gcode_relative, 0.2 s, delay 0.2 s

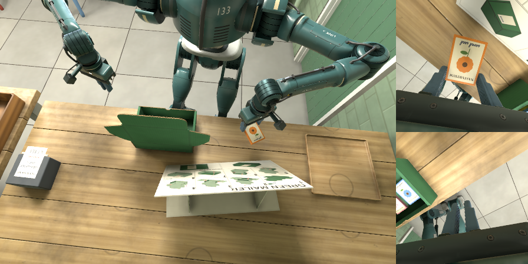R 375 -305 172, 0 0 -100, -17 -98 0, 12. L 363 248 130, 0 1 -100, 65 -76 -1, 57. Base. Camera 745 136 829, -39 -9 -91, -26 97 2

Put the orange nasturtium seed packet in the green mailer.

T2 G91 G1 X5.4 Y-56.3 Z1.6 A-0.3 B-0.3 C-6.1 S52.1
